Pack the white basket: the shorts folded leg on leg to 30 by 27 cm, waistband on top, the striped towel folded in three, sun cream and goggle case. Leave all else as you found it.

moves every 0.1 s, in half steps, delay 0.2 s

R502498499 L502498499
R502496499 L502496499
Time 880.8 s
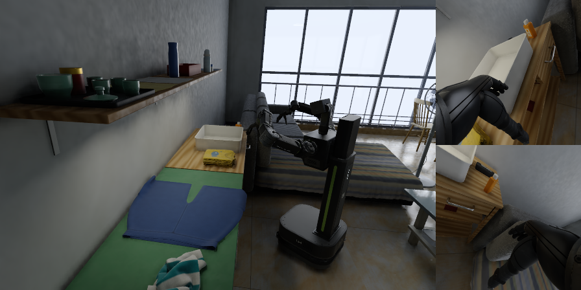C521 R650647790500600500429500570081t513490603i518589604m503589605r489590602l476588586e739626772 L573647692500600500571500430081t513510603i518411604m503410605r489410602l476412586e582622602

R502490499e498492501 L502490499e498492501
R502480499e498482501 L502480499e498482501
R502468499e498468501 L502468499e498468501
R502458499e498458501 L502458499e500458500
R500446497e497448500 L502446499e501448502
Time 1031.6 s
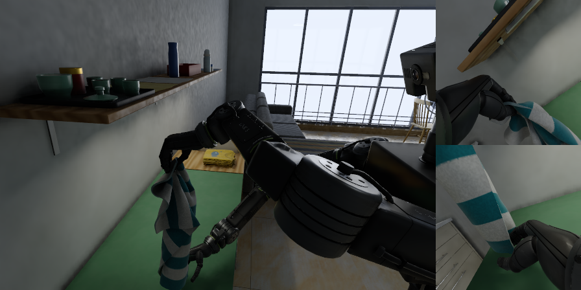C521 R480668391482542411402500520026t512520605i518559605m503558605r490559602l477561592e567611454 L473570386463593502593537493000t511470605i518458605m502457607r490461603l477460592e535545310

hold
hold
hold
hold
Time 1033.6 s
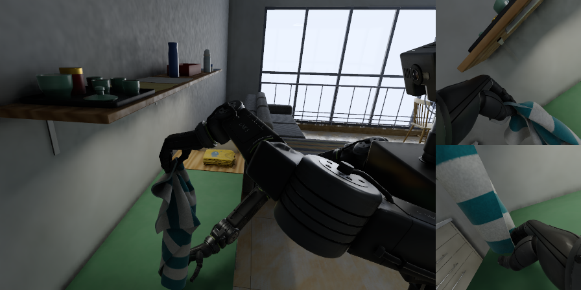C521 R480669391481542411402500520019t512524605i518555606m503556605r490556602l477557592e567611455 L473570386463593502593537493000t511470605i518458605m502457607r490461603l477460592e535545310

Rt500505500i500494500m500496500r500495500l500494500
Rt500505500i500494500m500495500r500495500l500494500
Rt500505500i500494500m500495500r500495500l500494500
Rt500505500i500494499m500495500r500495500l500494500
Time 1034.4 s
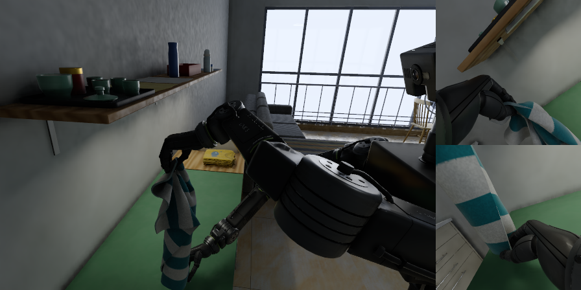C521 R480669390481542411402500520001t513532606i518545606m503546606r489544602l476543592e566611454 L473570386463593502593537493000t511470605i518458605m502457607r490461603l477460592e535545310

Rt500507498i499496499m500497499
R500498500t502526491i498488495m501495496
Rt505541479i497479490m502491494
Rt508549467i497472484m502486491
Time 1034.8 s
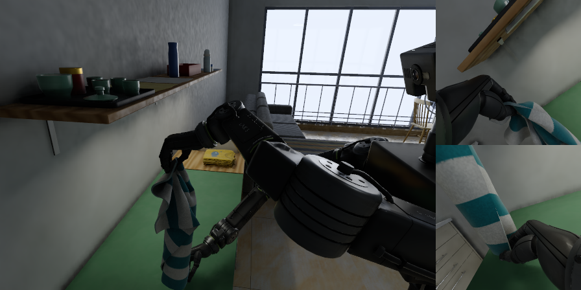C521 R480669391481542411402500520000t512530606i518543606m503543606r489538602l476540592e566611454 L473570386463593502593537493000t511470605i518458605m502457607r490461603l477460592e535545310

R500498497
hold
hold
Rm501488493
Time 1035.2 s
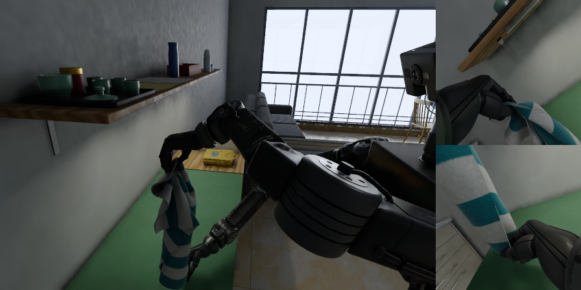C521 R480669391481542411402500520000t512534606i518544606m503542605r489538602l476540592e566611454 L473570386463593502593537493000t511470605i518458605m502457607r490461603l477460592e535545310

hold
hold
R506492508501500502500 L503498498
R510484520505500503500 L503498495e504492499
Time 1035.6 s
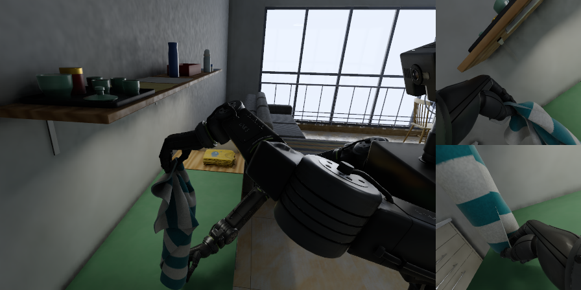C521 R479669391481542411402500520000t513534606i518544606m504542605r489538602l476540592e566611453 L473570386463593502593537493000t511470605i518458605m502457607r490461603l477460592e535545310

R516474536508500504500 L503498490500502497500e506486495
R518466549511500504500 L503498488499504496500e508482491
R520456558514500504500 L503496485499506496500e507484487
R518448565518500506500 L502498480501506494500e506486485
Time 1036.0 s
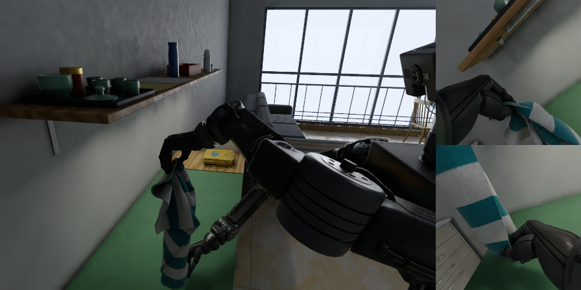C521 R480667394481545413402498521000t513534606i518544606m504542605r489538602l476540592e567610456 L473570385463593503593537493000t511470605i518458605m502457607r490461603l477460592e535544310

R516442566519500505500 L501498476501506494500e507488479
R516436566522498505500 L501498472502506493500e507488474
R516434566522498505500 L502500468
R516430566524498504500 L503502465505504496500
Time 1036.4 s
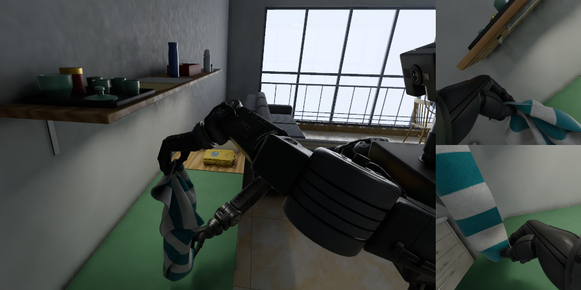C521 R482660403479551416402494521000t513534606i518544606m504542605r489538602l476540592e572606466 L473570383466594503593535490000t511470605i518458605m502457607r490461603l477460592e537541307

R515428564524498504500 L502504460505504496500
R514426563525498503500 L501506459506504495500
R514424560525500503500 L499508457506506495500
R513422556525500503500 L500508454506504495500
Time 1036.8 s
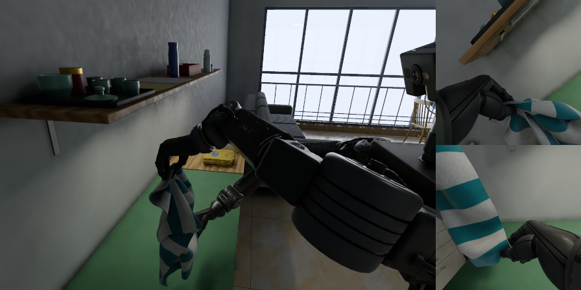C521 R484649415478561424402489519000t513534606i518544606m504542605r489538602l476540592e577596475 L473570378468595506594532488000t511470605i518458605m502457607r490461603l477460592e538540301

R514420550527500502500 L500508452506504495500
R513418543527498502500 L499510450506504495500
R510418535527498502500 L499512450505506496500
R508416529527498502500 L499512450505506496500
